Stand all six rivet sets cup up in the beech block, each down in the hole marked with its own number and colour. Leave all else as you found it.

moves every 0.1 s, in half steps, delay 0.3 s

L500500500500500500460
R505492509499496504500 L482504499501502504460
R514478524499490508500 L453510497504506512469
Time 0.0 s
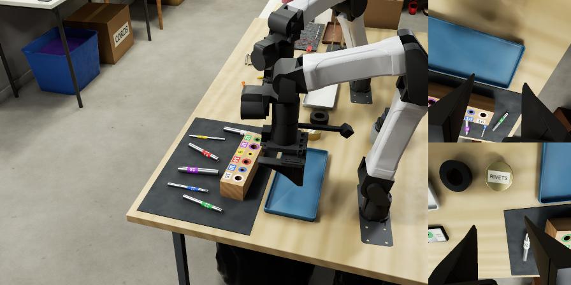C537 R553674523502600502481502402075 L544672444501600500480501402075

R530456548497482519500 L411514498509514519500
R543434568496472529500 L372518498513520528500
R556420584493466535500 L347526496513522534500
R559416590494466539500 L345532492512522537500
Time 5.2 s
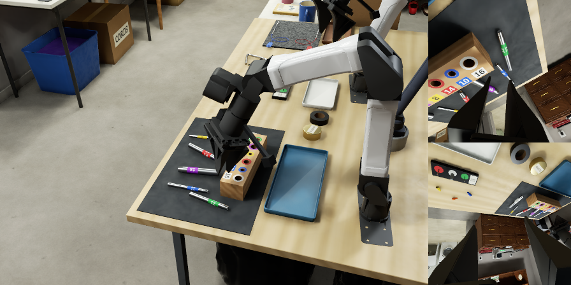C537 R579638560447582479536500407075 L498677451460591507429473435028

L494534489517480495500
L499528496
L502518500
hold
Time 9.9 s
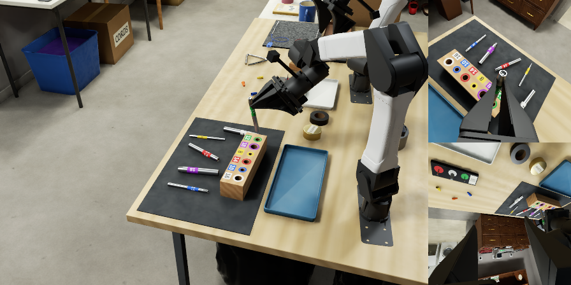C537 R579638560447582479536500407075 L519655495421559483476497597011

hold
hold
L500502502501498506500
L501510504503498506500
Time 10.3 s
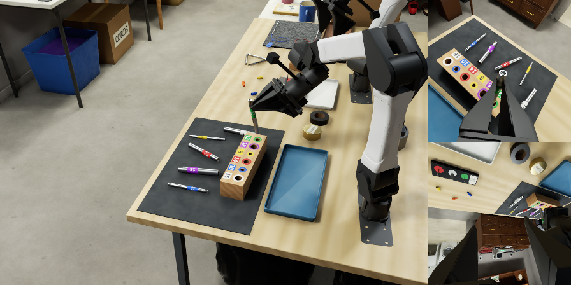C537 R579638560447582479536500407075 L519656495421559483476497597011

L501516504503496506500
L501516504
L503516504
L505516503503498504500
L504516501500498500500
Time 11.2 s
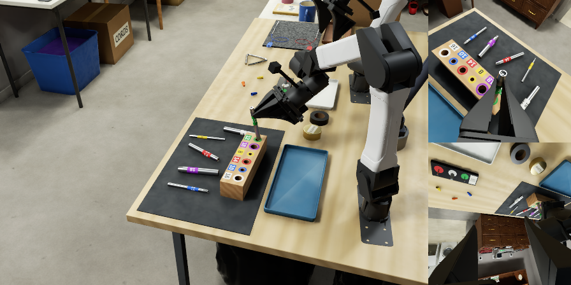C537 R579638560447582479536500407075 L520663496421559482474495596011

L518512501493500521500
L523512503492500526500
L523510504492502526500
L517520503495502517500
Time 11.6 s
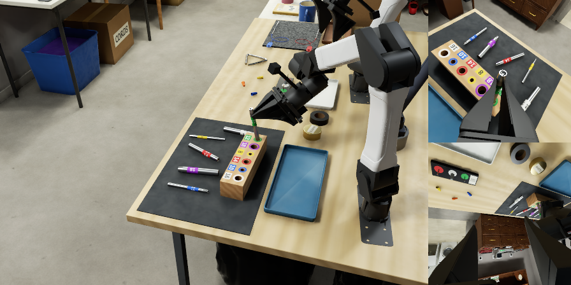C537 R579638560447582479536500407075 L520664496419555481474495596011

L509530503498502510500
L504538501
L502534502
L502522502
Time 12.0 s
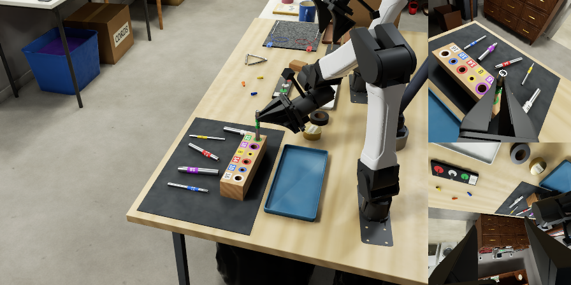C537 R579638560447582479536500407075 L524667497412543480475494597011

hold
hold
L500506500500502500510
L500506500500502500508
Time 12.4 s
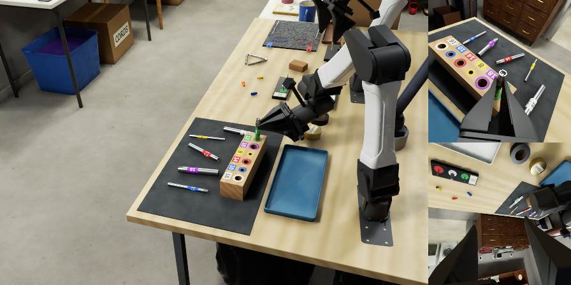C537 R579638560447582479536500407075 L524672497411541480475494597011

hold
L503502504500500500500
L507490503504498499500
L517468503510496496500
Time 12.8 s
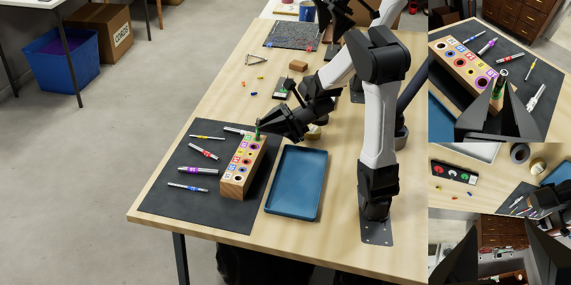C537 R579638560447582479536500407075 L524673497411541480476494597019

L514446498527486492500
L502432486555468487500
L484436476574454484500
L467454471582446481500
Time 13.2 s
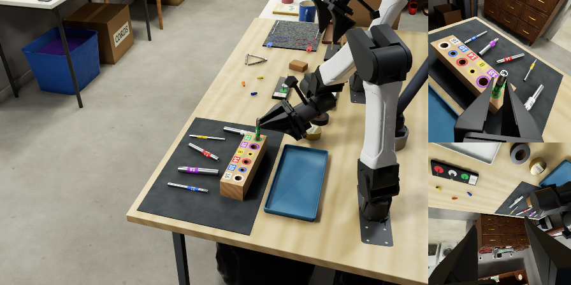C537 R579638560447582479536500407075 L526668496413545479471488595019

L453482471579442477511
L444506478577438476500
L439524487577434476500
L436540494575432474500
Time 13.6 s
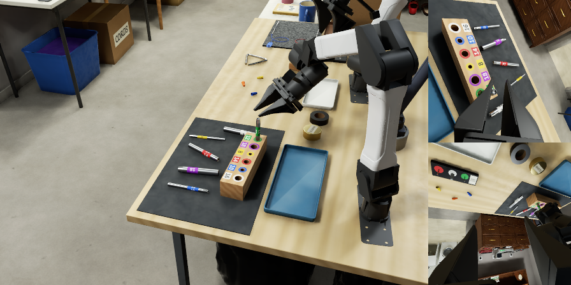C537 R579638560447582479536500407075 L520659492427566481439451562019

L437554498573432472500
L437562500571432473500
L440564503571432473500
L441562509571430473500
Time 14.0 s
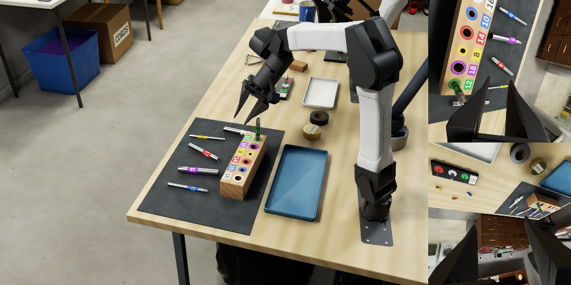C537 R579638560447582479536500407075 L507666490447585492415447498030

L443558513567434473500
L449556512559442477500
L461552508544456483500
L474544504527474490500
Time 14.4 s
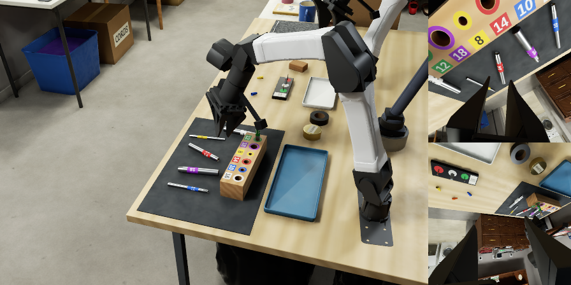C537 R579638560447582479536500407075 L496679492463592514423478440030

L488534500513486494500
L498522500
hold
hold
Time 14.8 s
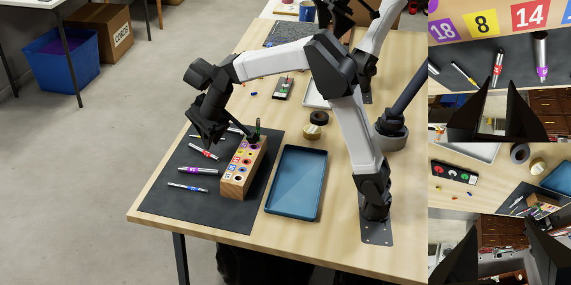C537 R579638560447582479536500407075 L490686493466590527437499423030

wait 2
L502526502
L503544504502500498500
L502554500
L500548500
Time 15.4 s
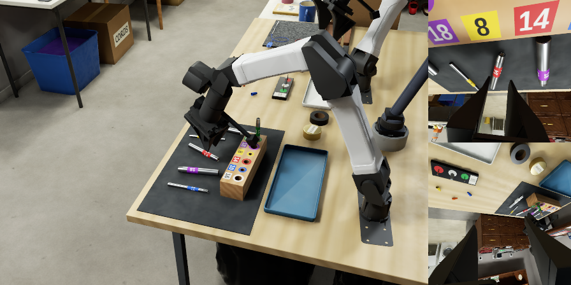C537 R579638560447582479536500407075 L490688493466590527437499422030

L500530502
hold
hold
L500510502502500498470
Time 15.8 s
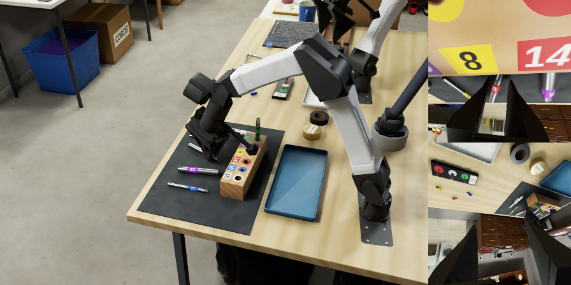C537 R579638560447582479536500407075 L491696493466590527437500422030

L500510502
hold
hold
hold
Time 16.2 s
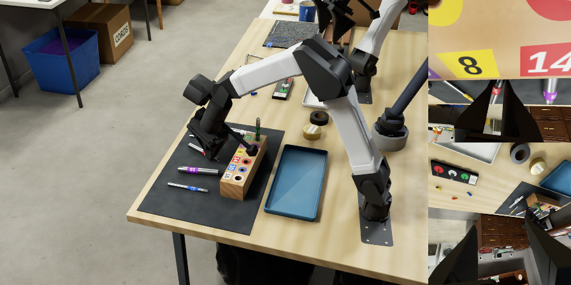C537 R579638560447582479536500407075 L491696493467590528437501423013

hold
L494484501501500504500
L492456499497506509500
L502426486480524515500
L512402476461544522500
L522398470447560526500
L523408466442568527500
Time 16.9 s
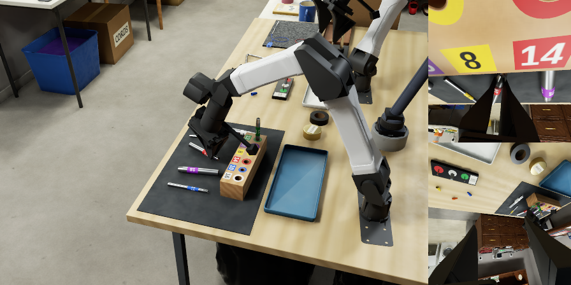C537 R579638560447582479536500407075 L492692492467591524432495427013

L526418461439570524500
L530424457437570522500
L532426457432570521500
L532428461430568519500
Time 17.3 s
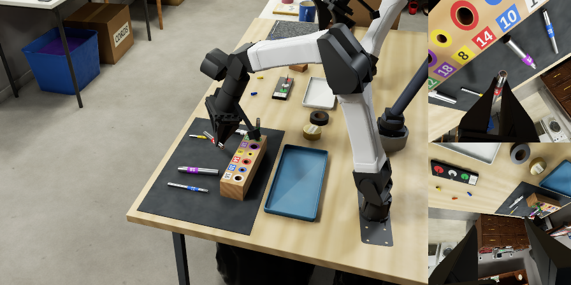C537 R579638560447582479536500407075 L498676485460592503412463472013

L527430467430564517500
L526432470426562518500
L522436474422560518500
L519442479422554518500
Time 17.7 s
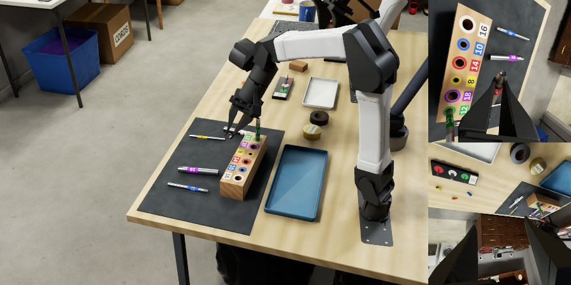C537 R579638560447582479536500407075 L505664477448584483417456535013

L518458483428546517500
L516476487440534516500
L511496492461522512500
L506508497479510509500
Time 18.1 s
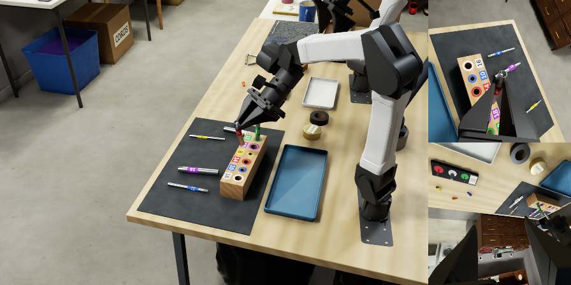C537 R579638560447582479536500407075 L509655473432565467443481580013

L502504498
hold
hold
hold
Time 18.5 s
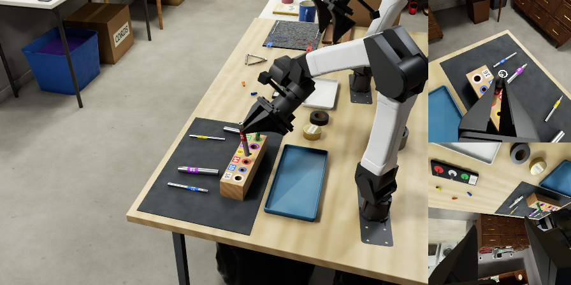C537 R579638560447582479536500407075 L511658472426556463452496588013

hold
L498498498
L498508498499498508500
L500512500499496508500
L498512498499496506500
L500512500498498502500
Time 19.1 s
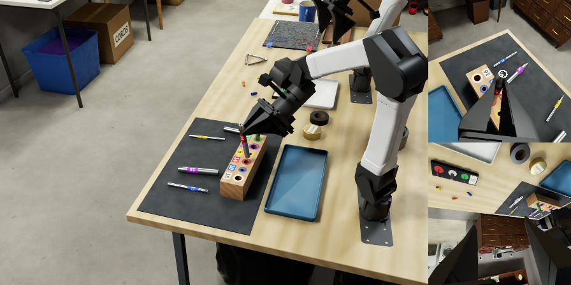C537 R579638560447582479536500407075 L511660471426556463452495588013

L500510500498500498500
L495506493498498498500
L493506491494498501500
L501508496491498507500
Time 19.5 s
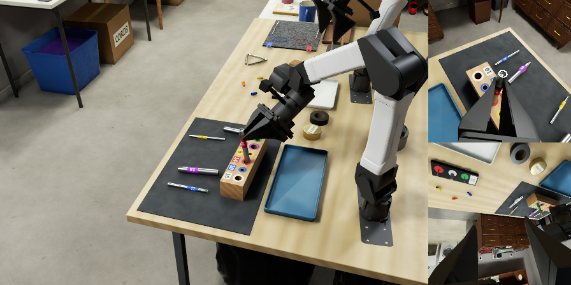C537 R579638560447582479536500407075 L511663471427556461451495587013

L515508506488500516500
L519506507487500522500
L520510509489502520500
L513520506492502513500
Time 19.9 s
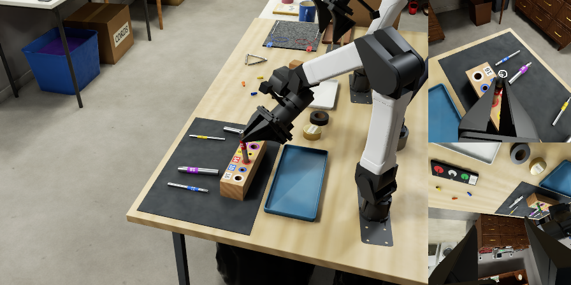C537 R579638560447582479536500407075 L512665471425552459450496587013

L507530505495502509500
L503536504
L502532502
L502518502498500502500
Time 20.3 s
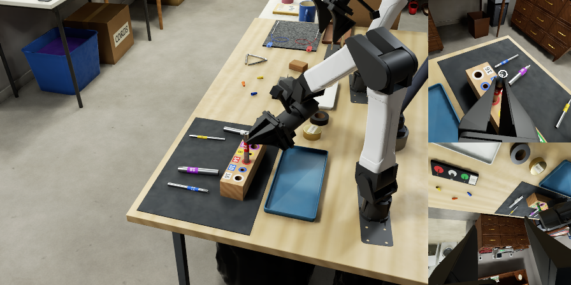C537 R579638560447582479536500407075 L514668473420542458451494587013

hold
hold
hold
L500506500500500500510
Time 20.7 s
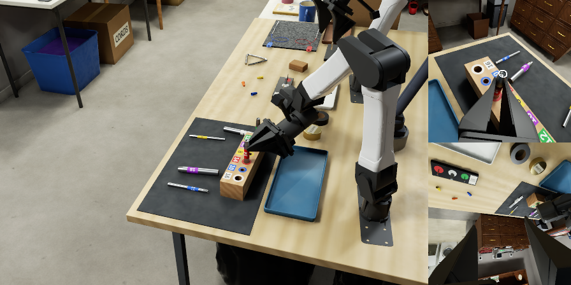C537 R579638560447582479536500407075 L515672473419540457451494587013

L500506500500500500508
hold
hold
L509492505502500498500
L522470511510496498500
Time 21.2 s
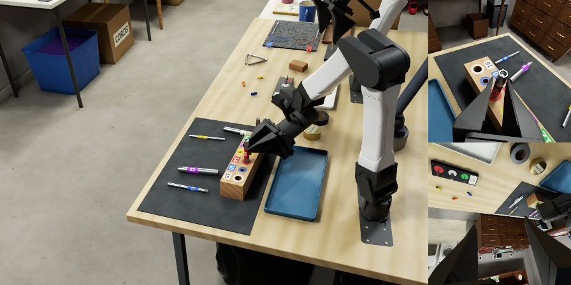C537 R579638560447582479536500407075 L514672473419540457451494587021

L525448504532486499500
L518434487563470500500
L504440471581454501500
L487460466589444500500
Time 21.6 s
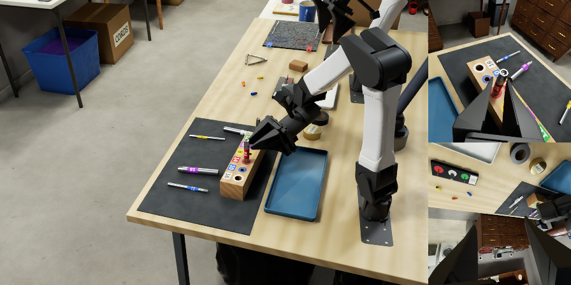C537 R579638560447582479536500407075 L518668474421545458448487584021

L468484461587436499505
L453502461583432497500
L442516465581428499500
L437532469577428498500
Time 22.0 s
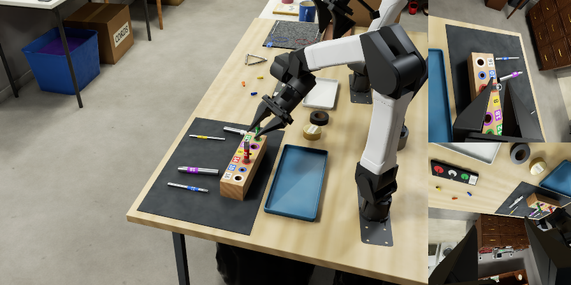C537 R579638560447582479536500407075 L515660467435567464424449541026

L434548478577426498500
L433560488575424498500
L430566495577422498500
L429566497577422498500
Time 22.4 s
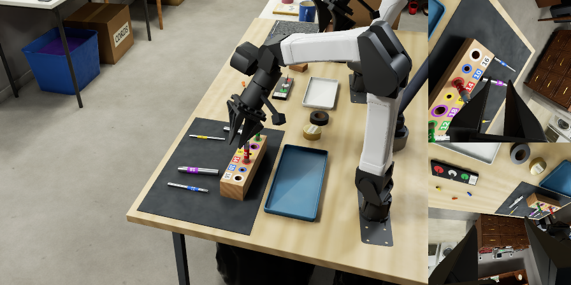C537 R579638560447582479536500407075 L503665461451584478421446471026

L432562494572426497500
L436560494564434496500
L451556496548450497500
L469550497530468497500
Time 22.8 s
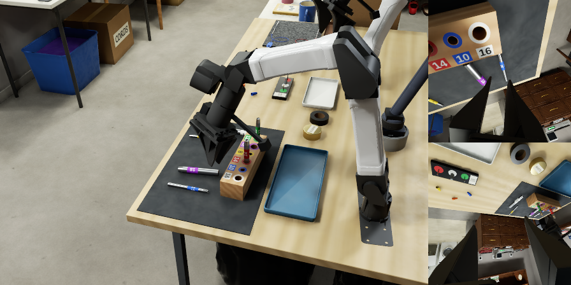C537 R579638560447582479536500407075 L490678460458591500452478415026

L485536496514484500500
hold
hold
L502508500
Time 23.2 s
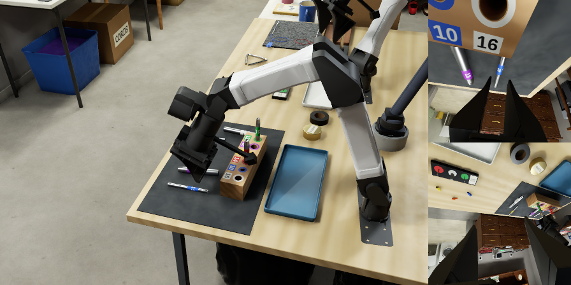C537 R579638560447582479536500407075 L483687460458590511474500403026

hold
hold
hold
L500524500
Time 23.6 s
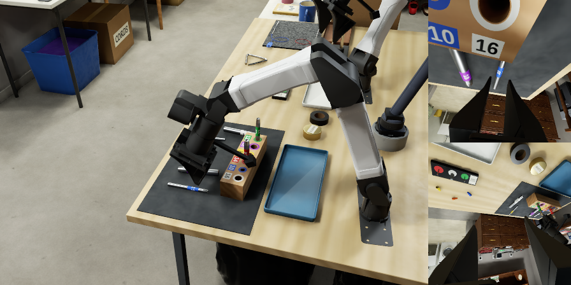C537 R579638560447582479536500407075 L483688460458590511474500403026

L498540498
L500548500
L502544500
L502530498
hold
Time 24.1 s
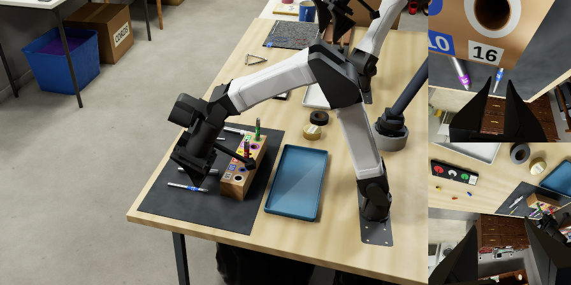C537 R579638560447582479536500407075 L483692460458590511475500403026

L500510500500502498500
L500510500500502498474
hold
hold
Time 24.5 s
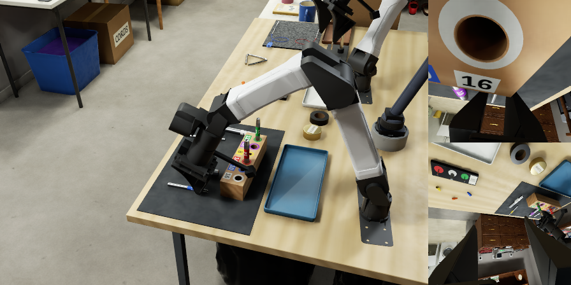C537 R579638560447582479536500407075 L483696460458590511474500403026

hold
hold
hold
L498482502502498500500
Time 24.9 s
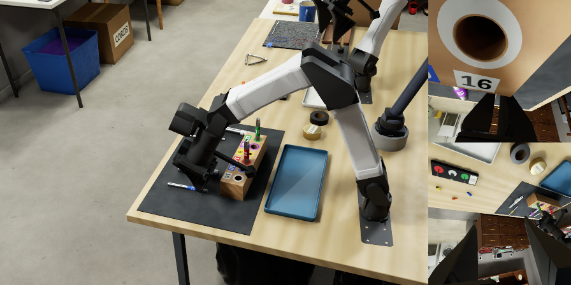C537 R579638560447582479536500407075 L483696460458590511474500403009

L499454504508490499500
L509430509527468492500
L521414521544446485500
L528414524555430479500
L530422524559424475500
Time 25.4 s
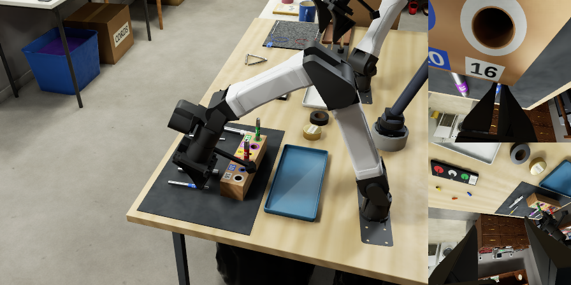C537 R579638560447582479536500407075 L485691460461591514483508402009

L536432521560424468500
L542434520559424464500
L545438517559426460500
L545438515558428458500
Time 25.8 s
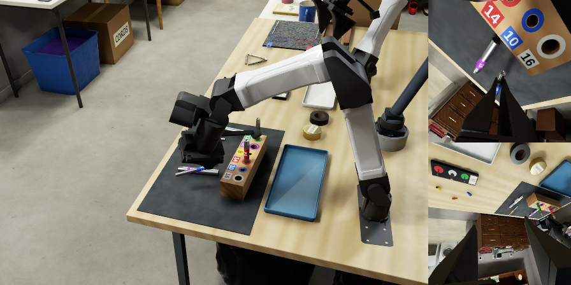C537 R579638560447582479536500407075 L491677465468590531536541417009

L542438512558430457500
L540436512559430452500
L538436510559434450500
L538440508561438448500
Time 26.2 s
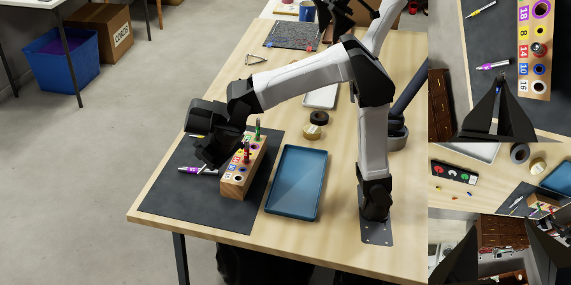C537 R579638560447582479536500407075 L500666467473582550581547466009

L533456505557446451500
L527476502552456455500
L516500501534472472500
L508514501518486487500
